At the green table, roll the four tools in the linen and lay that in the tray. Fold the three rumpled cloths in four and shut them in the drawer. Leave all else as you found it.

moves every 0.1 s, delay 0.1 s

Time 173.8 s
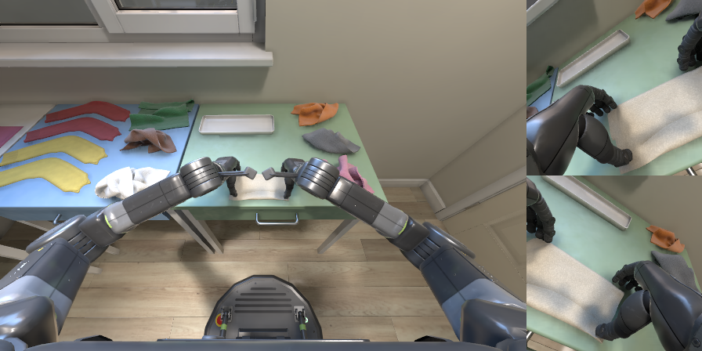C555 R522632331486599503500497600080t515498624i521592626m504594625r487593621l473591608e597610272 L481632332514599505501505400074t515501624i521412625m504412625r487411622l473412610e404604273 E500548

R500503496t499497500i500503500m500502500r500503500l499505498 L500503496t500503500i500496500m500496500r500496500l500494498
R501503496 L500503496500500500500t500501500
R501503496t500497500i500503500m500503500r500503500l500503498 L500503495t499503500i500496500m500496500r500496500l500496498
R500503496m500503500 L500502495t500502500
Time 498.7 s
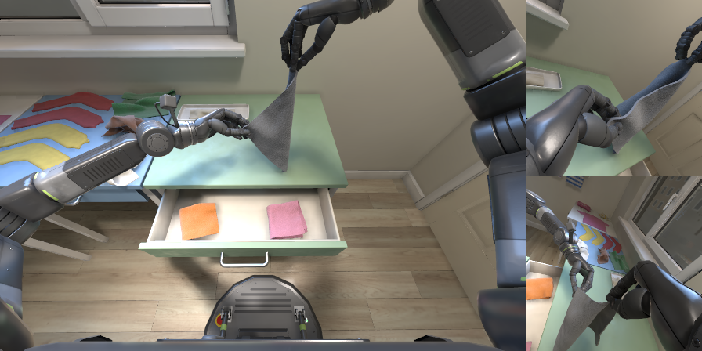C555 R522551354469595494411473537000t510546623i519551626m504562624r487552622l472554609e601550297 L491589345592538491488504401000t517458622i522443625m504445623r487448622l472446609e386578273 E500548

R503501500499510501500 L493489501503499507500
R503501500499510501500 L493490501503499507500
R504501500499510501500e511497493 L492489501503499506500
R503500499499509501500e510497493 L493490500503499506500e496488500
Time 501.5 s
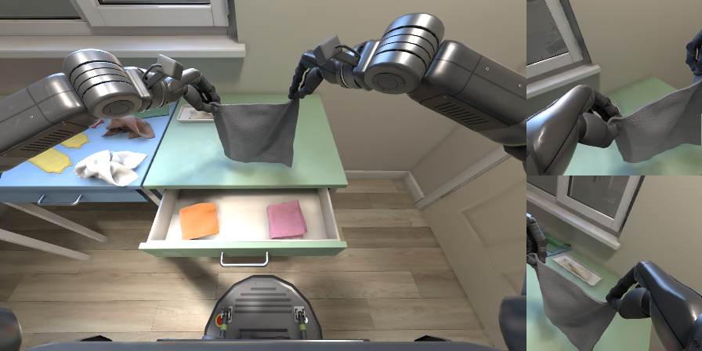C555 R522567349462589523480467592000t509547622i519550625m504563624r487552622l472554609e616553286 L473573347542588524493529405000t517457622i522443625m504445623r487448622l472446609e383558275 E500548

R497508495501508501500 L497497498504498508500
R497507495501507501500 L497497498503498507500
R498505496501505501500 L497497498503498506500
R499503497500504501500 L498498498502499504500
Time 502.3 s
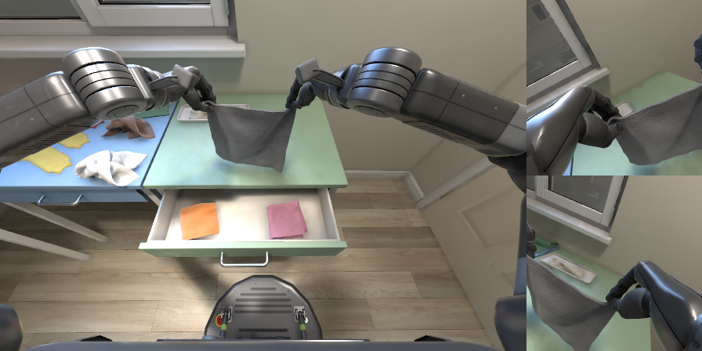C555 R520571347463588528491466594000t508547622i519550625m504563624r487552622l472554609e615555287 L471572347529591530492534406000t517457622i522443625m504445623r487448622l472446609e384556277 E500548

hold
hold
L501499499
hold
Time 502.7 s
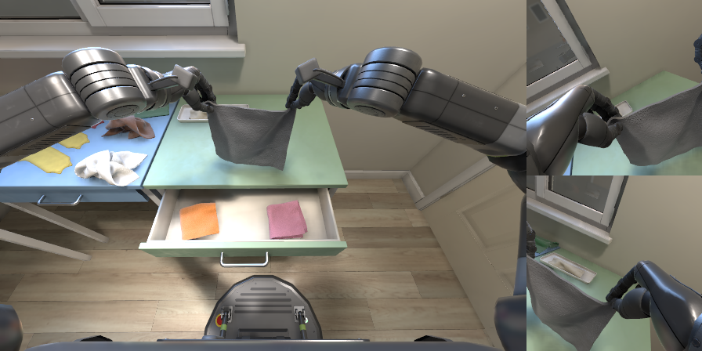C555 R520571347463588528491466594000t508547622i519550625m504563624r487552622l472554609e615555287 L471572347529591530492534406000t517457622i522443625m504445623r487448622l472446609e384556277 E500548

hold
L500499499
hold
hold
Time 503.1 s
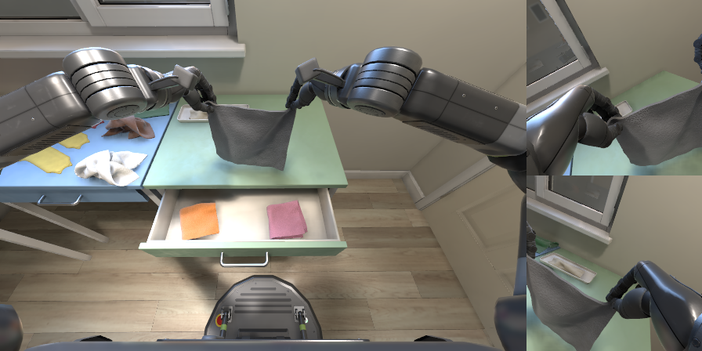C555 R520571347463588528491466594000t508547622i519550625m504563624r487552622l472554609e615555287 L471572347529591530492534406000t517457622i522443625m504445623r487448622l472446609e384556277 E500548

R500499499
hold
hold
hold
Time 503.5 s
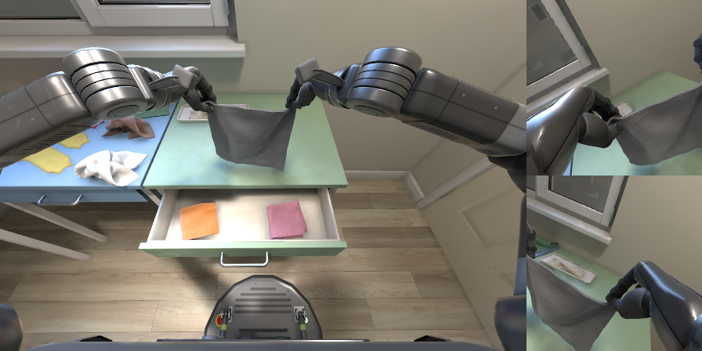C555 R520571347463588528491466594000t508547622i519550625m504563624r487552622l472554609e615555287 L471573347529591530492534406000t517457622i522443625m504445623r487448622l472446609e384556277 E500548

hold
hold
hold
hold
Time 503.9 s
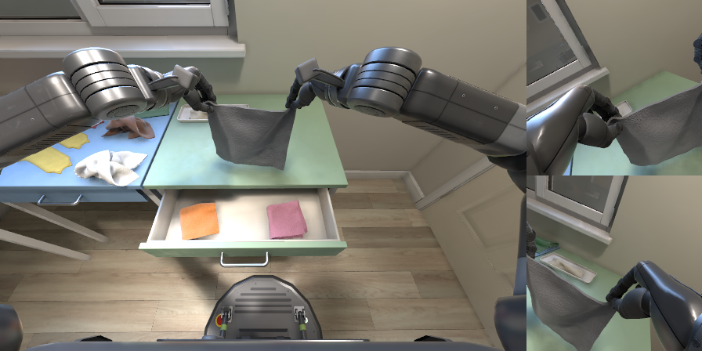C555 R520571347463588528491466594000t508547622i519550625m504563624r487552622l472554609e615555287 L471573347529591530492534406000t517457622i522443625m504445623r487448622l472446609e384556277 E500548

hold
hold
hold
hold
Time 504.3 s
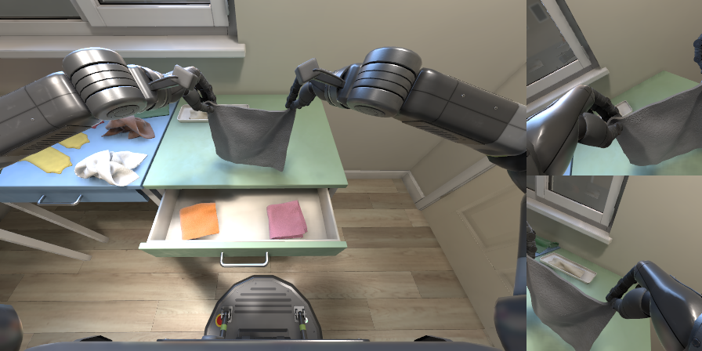C555 R520571347463588528491466594000t508547622i519550625m504563624r487552622l472554609e615555287 L471572347529591530492534406000t517457622i522443625m504445623r487448622l472446609e384556277 E500548

hold
hold
hold
R500499496500501500500e500496500 L500500496
R500500493499501500500 L500501493499500500500
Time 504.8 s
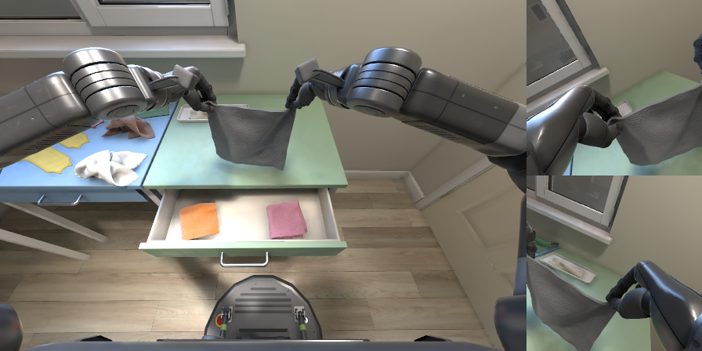C555 R520571347463588528491466594000t508547622i519550625m504563624r487552622l472554609e615555287 L471572347529591530492534406000t517457622i522443625m504445623r487448622l472446609e384556277 E500548

R501500489497501500500 L499502489497500500500e498496497
R501501486496502500500 L499503486496500500500e497496496
R501501484495502499500 L499504484495500500500e496496495
R500502484495502499500 L499505484495500500500
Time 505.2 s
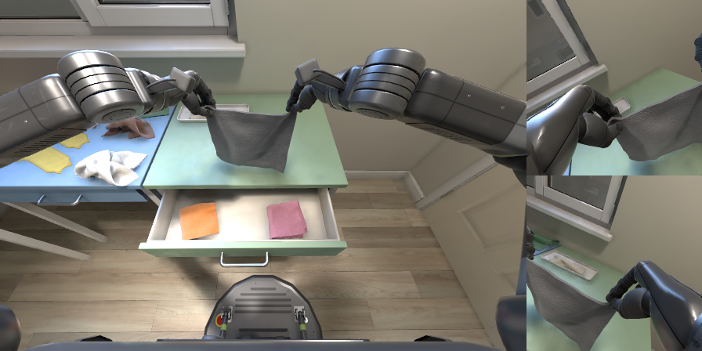C555 R520571342464590526493470595000t508547622i519550625m504563624r487552622l472554609e615554287 L471574342530592527492530405000t517457622i522443625m504445623r487448622l472446609e383555275 E500548

R500504489494501500500 L499508489494500500500
R501508496494501500500 L499511496494500500500
R501510506495501500500 L499511505495500500500
R501510512496502499500 L500510512496500500500
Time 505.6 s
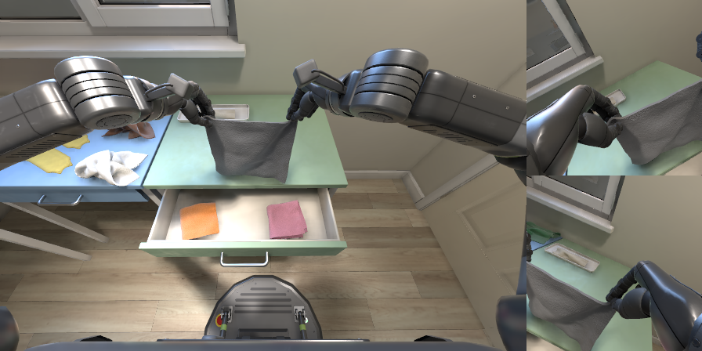C555 R521574339464592519495478597000t508547622i519550625m504563624r487552622l472554609e615554288 L470578339530594519492522403000t517457622i522443625m504445623r487448622l472446609e383556275 E500548

R500509515 L501509515497500501500
R500507515498501500500 L501508516
R500507516498502500500 L500507515499499500500
R501507516498502500500 L500506515498499500500
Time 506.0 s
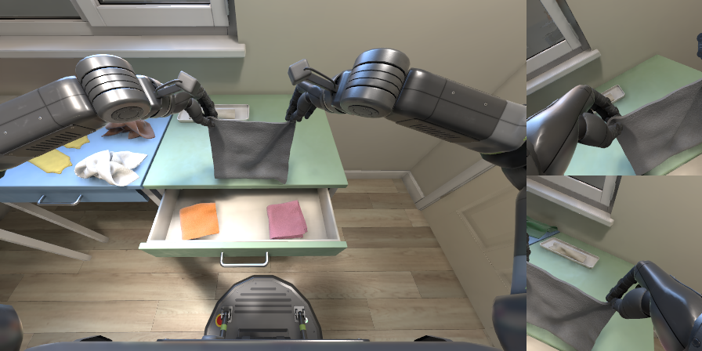C555 R521578345465592516496482598000t508547622i519550625m504563624r487552622l472554609e612556289 L470582345529594516492519402000t517457622i522443625m504445623r487448622l472446609e385557277 E500548

R500507515499502500500 L500506516
R500507515498502500500 L500507516498500500500
R500507515 L501507515
R500508516499501500500e495501504 L500508515499499500500
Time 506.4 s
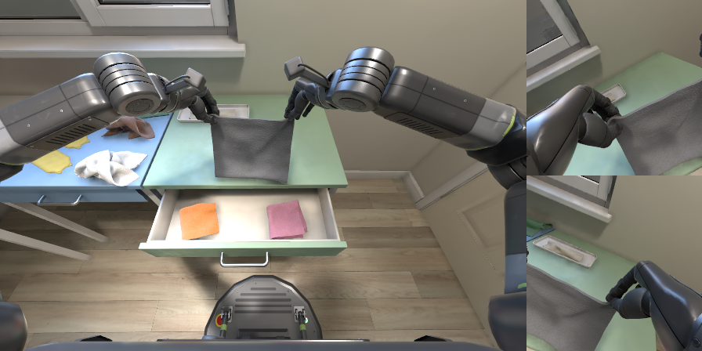C555 R521581352466593514499485599000t508547622i519550625m504563624r487552622l472554609e609557291 L470585352529595513493515401000t517458622i522443625m504445623r487448622l472446609e388559280 E500548

R501509515499501500500 L500509515499499500500
R501509515 L501509515499499500500
R501510514499501500500 L501509514
R500510513 L501510513499499501500
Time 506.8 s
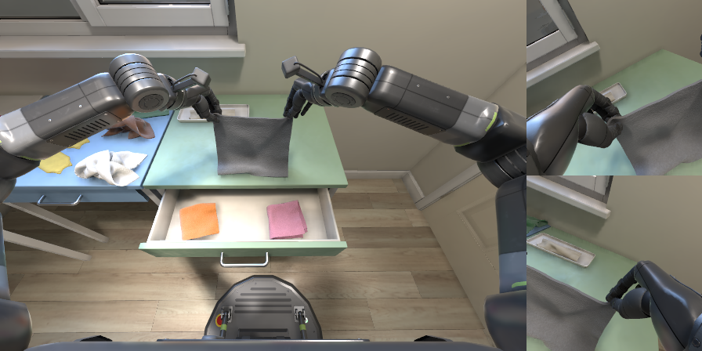C555 R521586358466593513500486599000t508547622i519550625m504563624r487552622l472554609e607558293 L470589358529595512494514401000t517458622i522443625m504445623r487448622l472446609e391560283 E500548

R500510513499500500500 L500510513
R500510513 L500510513e506501506
R500511514 L500510514
R500511513 L500510514499500500500
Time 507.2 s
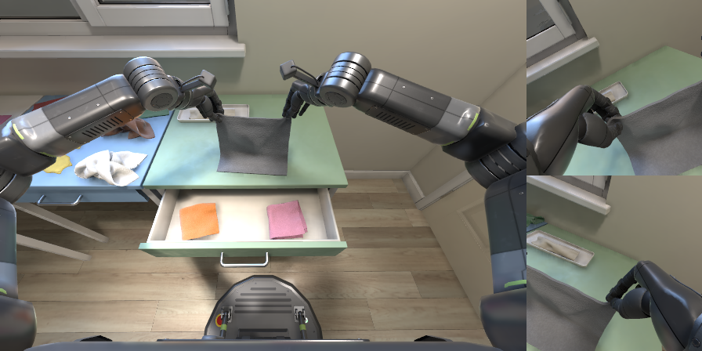C555 R521590364466593512500488599000t508547622i519550625m504563624r487552622l472554609e605560294 L470594364528595511494513401000t517458622i522443625m504445623r487448622l472446609e393561285 E500548

R501510514499500501500 L500510514
R501510513 L500510513499499500500
R500510513 L500510513
R500510513 L501510513
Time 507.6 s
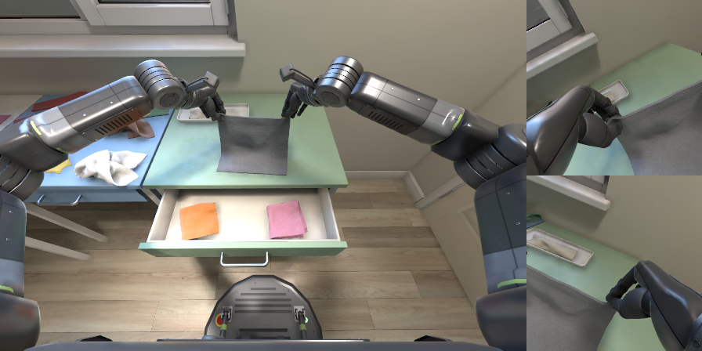C555 R521595370465593510500489599000t508547622i519550625m504563624r487552622l472554609e602563295 L470598370528596509495511401000t517458622i522443625m504445623r487448622l472446609e396563288 E500548

R501511513 L500510513
R501511513e491502505 L500510513
R500511513 L500510513
R500509513 L500510513
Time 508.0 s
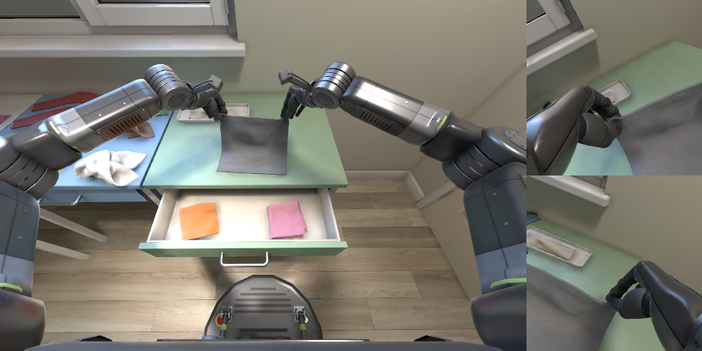C555 R521600376465593510500489599000t508547622i519550625m504563624r487552622l472554609e600564297 L470603375528596509495511401000t517458622i522443625m504445623r487448622l472446609e400565290 E500548

R500510511 L501509511
R500507509 L500507509
R501505507 L500505507
R500504505 L500503505
